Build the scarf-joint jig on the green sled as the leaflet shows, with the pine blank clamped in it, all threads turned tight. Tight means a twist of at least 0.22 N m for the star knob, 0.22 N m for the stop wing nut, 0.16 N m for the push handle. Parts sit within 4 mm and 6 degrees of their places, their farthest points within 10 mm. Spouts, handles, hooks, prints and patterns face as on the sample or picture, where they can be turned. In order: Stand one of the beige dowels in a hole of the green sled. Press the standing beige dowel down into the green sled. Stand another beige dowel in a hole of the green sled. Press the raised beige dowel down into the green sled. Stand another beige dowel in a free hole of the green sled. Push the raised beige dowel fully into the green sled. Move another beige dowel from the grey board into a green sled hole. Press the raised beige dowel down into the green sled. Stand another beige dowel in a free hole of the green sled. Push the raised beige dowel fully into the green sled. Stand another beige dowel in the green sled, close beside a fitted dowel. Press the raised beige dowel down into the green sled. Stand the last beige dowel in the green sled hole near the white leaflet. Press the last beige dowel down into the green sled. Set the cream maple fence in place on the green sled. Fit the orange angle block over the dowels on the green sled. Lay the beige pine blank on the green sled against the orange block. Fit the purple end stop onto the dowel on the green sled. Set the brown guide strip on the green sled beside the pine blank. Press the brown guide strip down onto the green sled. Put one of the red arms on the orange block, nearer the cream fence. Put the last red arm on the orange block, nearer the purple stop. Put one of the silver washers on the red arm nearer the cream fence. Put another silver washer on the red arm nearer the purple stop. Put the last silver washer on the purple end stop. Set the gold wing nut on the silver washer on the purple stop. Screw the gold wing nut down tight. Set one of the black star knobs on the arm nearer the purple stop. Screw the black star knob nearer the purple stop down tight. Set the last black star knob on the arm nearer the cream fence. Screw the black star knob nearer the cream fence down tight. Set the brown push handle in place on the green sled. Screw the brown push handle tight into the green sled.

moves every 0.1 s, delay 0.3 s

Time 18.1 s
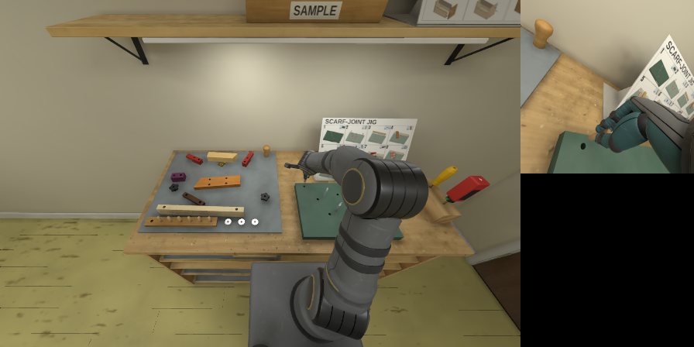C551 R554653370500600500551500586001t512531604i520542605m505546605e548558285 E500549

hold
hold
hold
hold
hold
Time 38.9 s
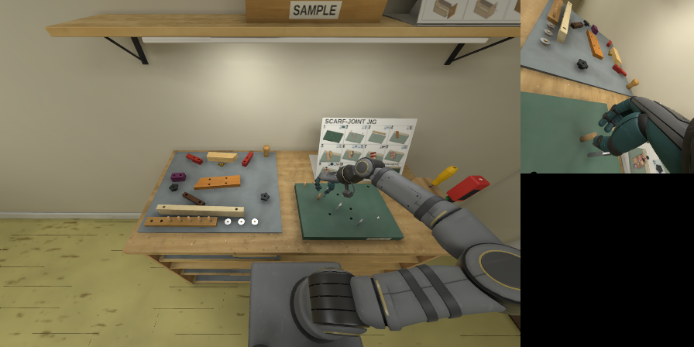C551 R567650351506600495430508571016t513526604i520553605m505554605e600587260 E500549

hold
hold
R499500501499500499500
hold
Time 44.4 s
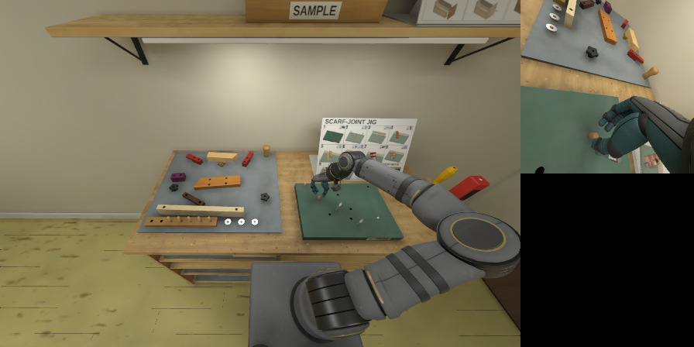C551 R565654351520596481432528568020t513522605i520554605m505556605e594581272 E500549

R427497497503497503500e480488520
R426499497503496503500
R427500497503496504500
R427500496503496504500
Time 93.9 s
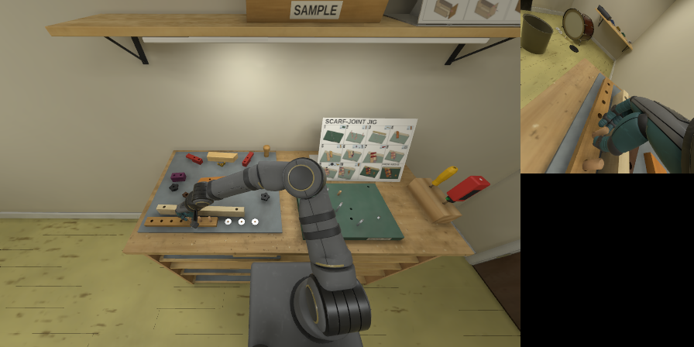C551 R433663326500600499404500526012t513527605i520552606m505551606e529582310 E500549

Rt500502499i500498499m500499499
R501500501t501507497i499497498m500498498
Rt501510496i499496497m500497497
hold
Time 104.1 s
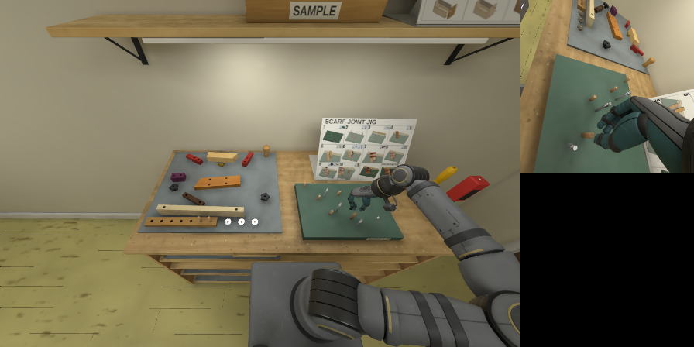C551 R594649329519596480433528569007t513530605i520549606m506549605e603596245 E500549

Rt500505498i499498499m499498499
Rt501510496i498495498m499496498
Ri498495499m499496498
Rt500504499i499497500m500498500
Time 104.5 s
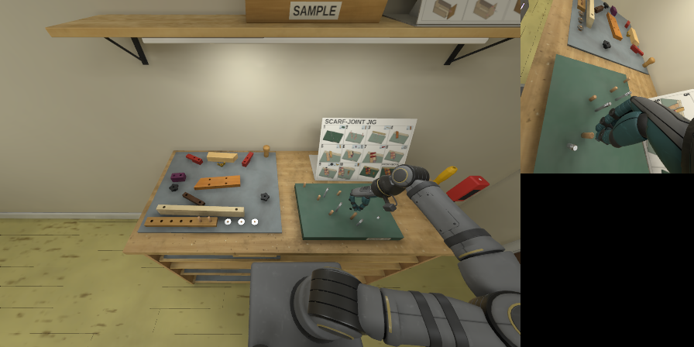C551 R594649329519596480433527569000t513535605i521543605m506544605e603596245 E500549

hold
R500501501
R500506499i500498499
R500511497500500499500t501504499
R500514497i500499500
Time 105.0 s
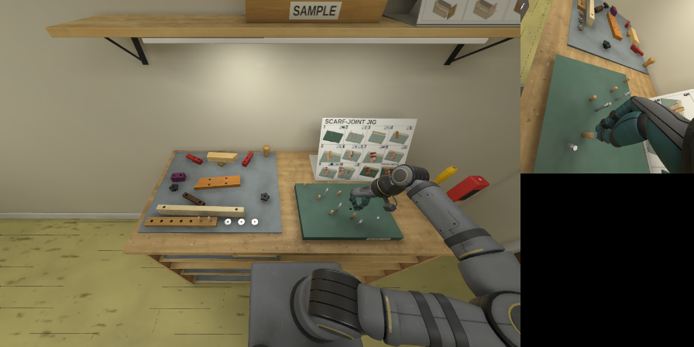C551 R594649329519596480433527569000t512536604i520542605m505543605e603596245 E500549

R500513498
R500511500
R500508500t501504499
R500506501
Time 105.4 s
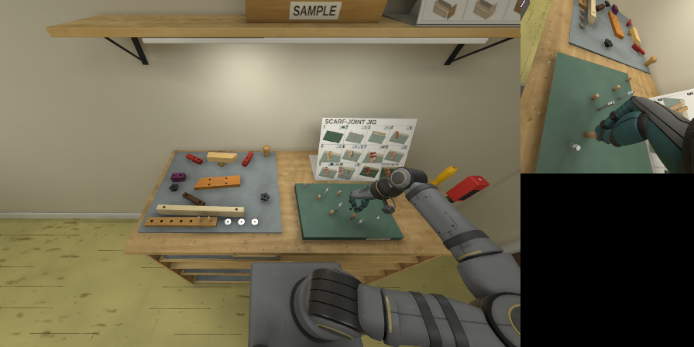C551 R595651328520596480433528569000t512535605i520540605m505543605e603596244 E500549

R499506501t501505498
R499508501t501507498i499498499m500498499
R499511501t501509497m500497498
R500514501t501511497i499497499m500496498
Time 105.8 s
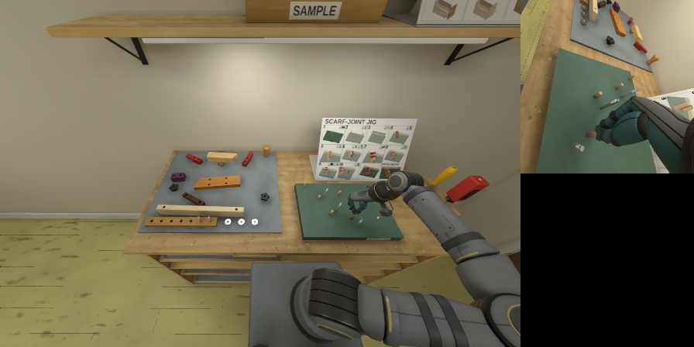C551 R595654328520596480433528569000t512535605i520541605m505542605e603597244 E500549

R500515500t501510497
R500517500
R501518500t502516494i498493497m499494497
R501519500
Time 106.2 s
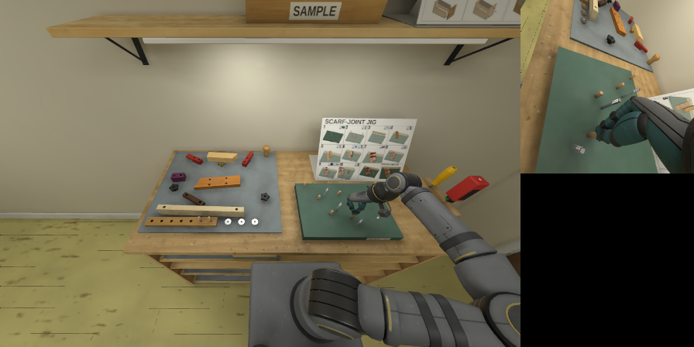C551 R594656329520596481433528569000t512535605i519540605m505542605e603597244 E500549

R501519500
R501517499e503511499
R501515499i498495498e502509499
hold
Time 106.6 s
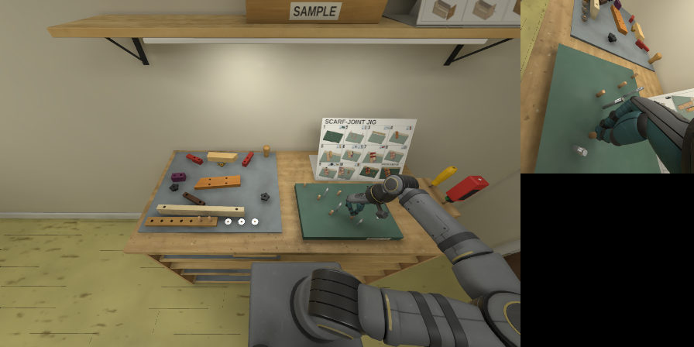C551 R594658329520596481433528569000t512536605i520540605m505542605e604598245 E500549

hold
hold
hold
R501510499
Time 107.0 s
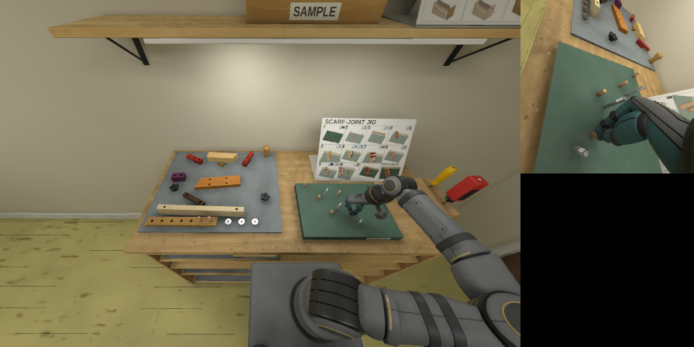C550 R594659329521596481433528569000t512536605i520539605m505541605e604599245 E500549

R502506499t502509496i499500499m500499498
R502502499t501497499i501507501m500507500
R502499499t501489500i501513501m500512501
R501496500t501487500i500511500m500512501
R501492500t501486501i500513500
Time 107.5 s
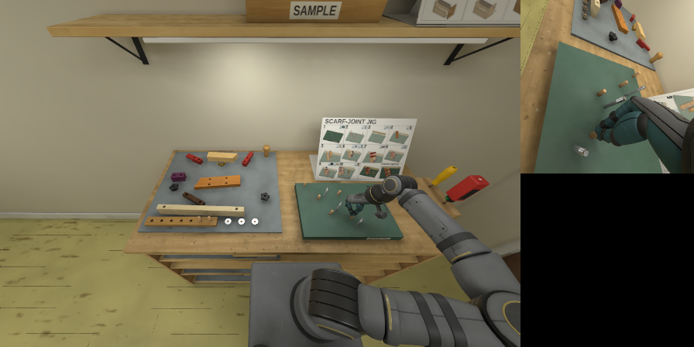C551 R594659329521596480433528569000t512536604i520540605m505542604e604598245 E500549

R500483501t501492500i500508499
R497475502t500498500i500504500
R484466507t500501500
R469462512500499500500e497485512
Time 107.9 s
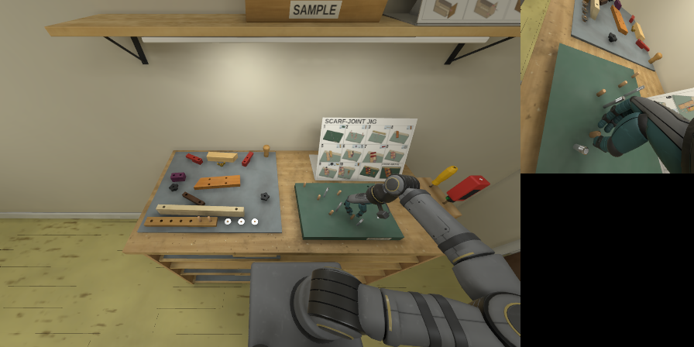C551 R594657328520596480433528569017t513524604i520552605m505554605e603598244 E500549

R451468519500498501500
R440479522501496502500
R434490525502495503500
R431496525503493503500
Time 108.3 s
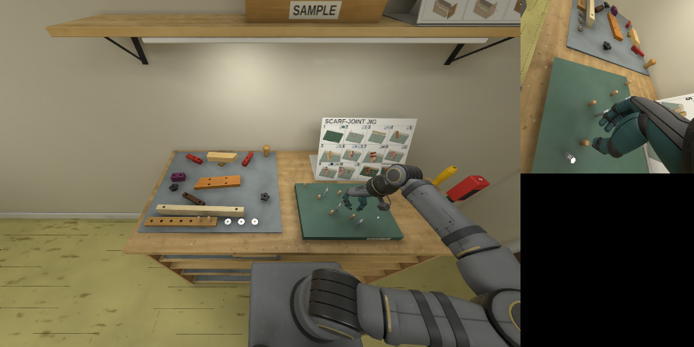C551 R589647330520596481433528568019t513523604i520554605m505555605e602594245 E500549

R431499526503493503500e496493540
R430500525503492503500e495495543
R430500524503492504500e492497545
R430500522503491504500e489496545
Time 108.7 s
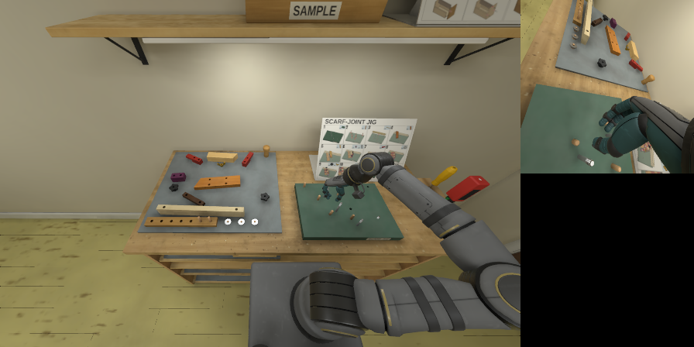C551 R569644338519597483428525565019t513524604i520554605m505555605e602590254 E500549

R429500518503492504500e485495545
R428500515503492504500
R427500511503492505500
R427500507502492505500
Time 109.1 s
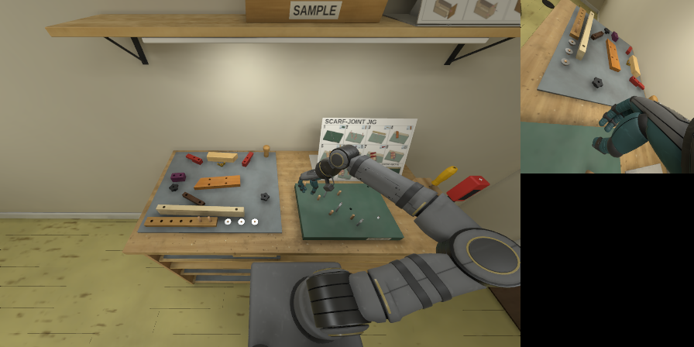C551 R547643346517598488422521559019t513524604i520554605m505555605e599588268 E500549

R426500502502492505500e475495539
R426500498502492504500e473495537
R427500493503491504500
R428500489503491505500
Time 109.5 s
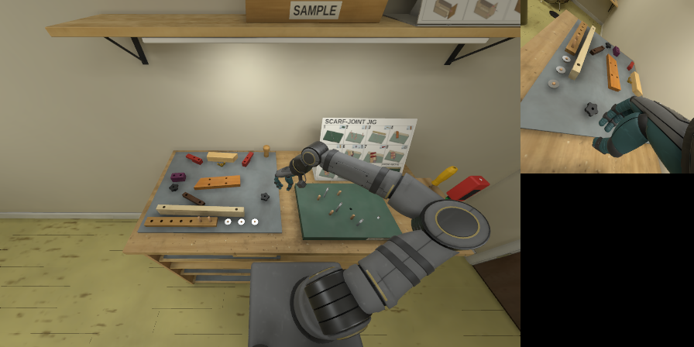C551 R524643349514599491416516552019t513524604i520554605m505555605e593586282 E500549

R429500484502491505500
R430500481502492505500
R430499477502492505500e463493524
R431499475502492505500e461494523
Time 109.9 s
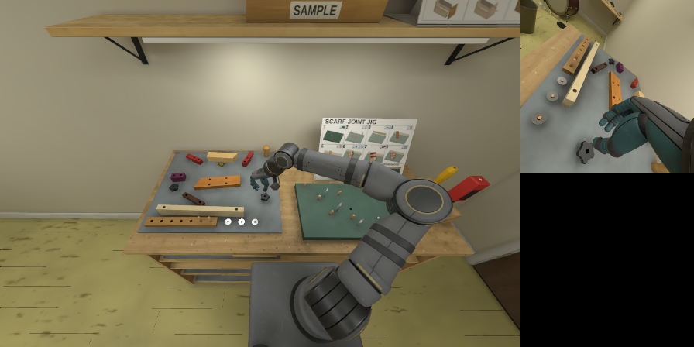C551 R500644348510599495411511544019t513524604i520554605m505555605e584584294 E500549

R432499472502492505500e459495521
R433500472501492505500e456495519
R433501471501493504500e453496517
R433504472501493504500
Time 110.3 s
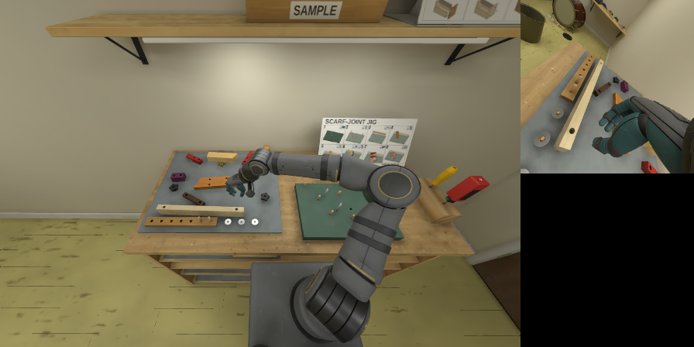C551 R478644341505600498407506536019t513524604i520554605m505555605e572581302 E500549

R436513473501495503500
R443526476501496502500
R458540482
R474548489e466510508
